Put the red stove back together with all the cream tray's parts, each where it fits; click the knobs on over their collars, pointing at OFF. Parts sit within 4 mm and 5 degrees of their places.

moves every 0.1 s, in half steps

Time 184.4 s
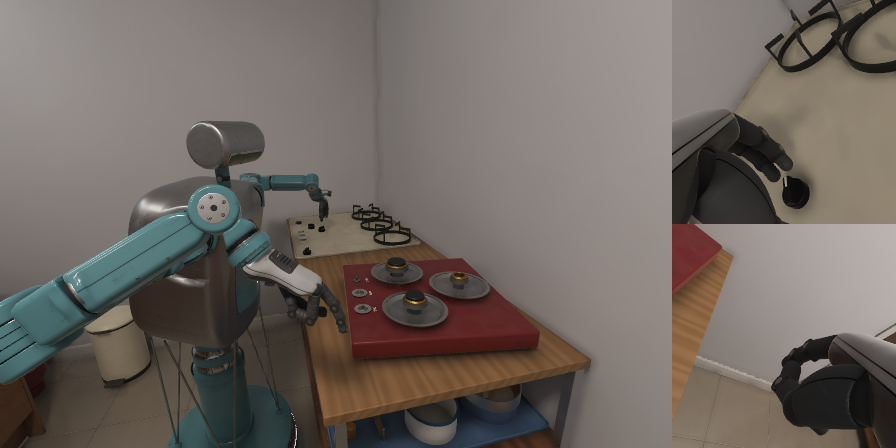C516 R480574356500600500597500477000t532578595i529610621m505540564e395556336 L473607642500600499479499402056t515489624i521418626m504418625e396553604

L451512598500474500500e500502500
L449514596501474499500
L449514596503474500500
L449514596503474500500
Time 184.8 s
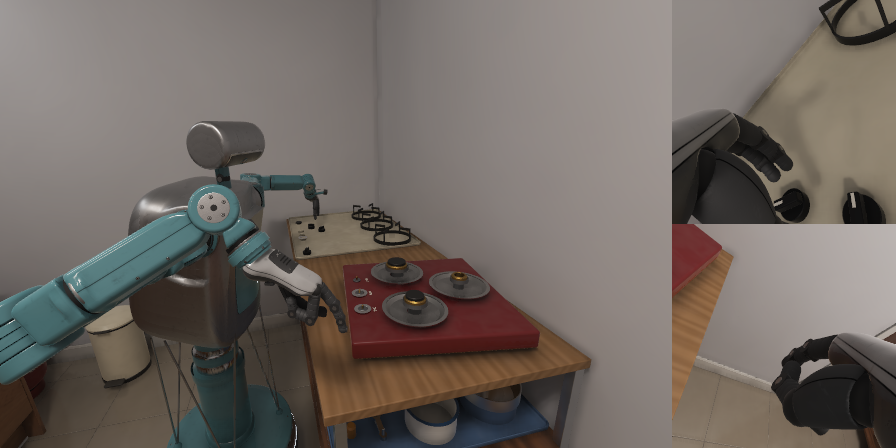C516 R480574356500600500597500477000t532578595i529610621m505540564e395557336 L462610663501600499499499400056t515489624i521418626m504418625e397554604

L451514595501474501500
L450514591501474501500
L461512573503480500500
L472508552503486500500
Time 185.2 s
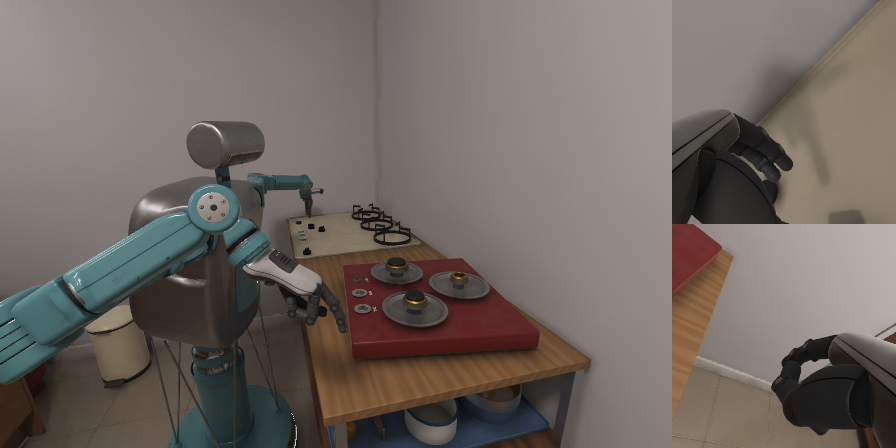C516 R480574357500600500597500477000t532578595i529610621m505540564e395557336 L451613682500600499517499401056t515489624i521418626m504418625e404554606

L487504528
hold
hold
hold
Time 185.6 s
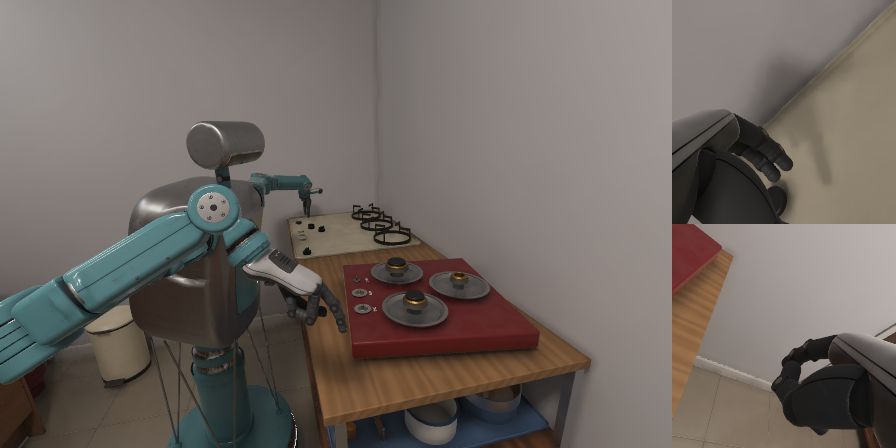C516 R480574356500600500597500477000t532578595i529610621m505540564e395557336 L450613686500600500519500402056t515489624i521418626m504418625e407554606

L500500500
hold
hold
L501502501
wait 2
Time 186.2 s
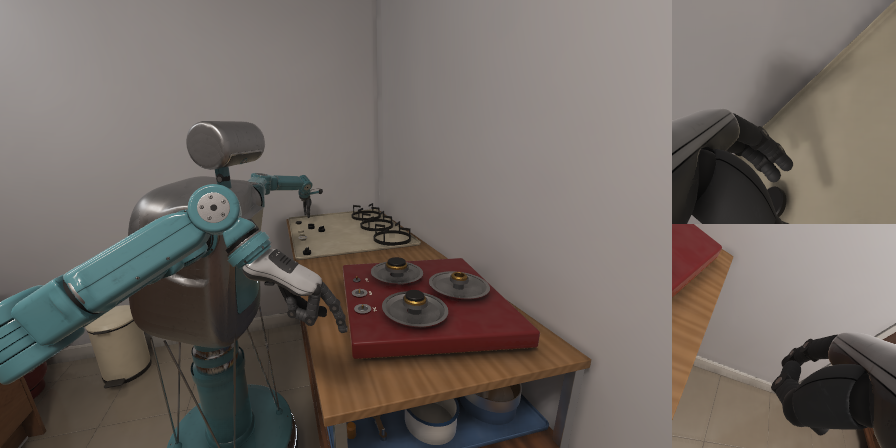C516 R480574356500600500597500477000t532578595i529610621m505540564e395557336 L450614686500600500519500402056t515489624i521418626m504418625e407555606

hold
B499500500
B492505500
B479512500
B468518500
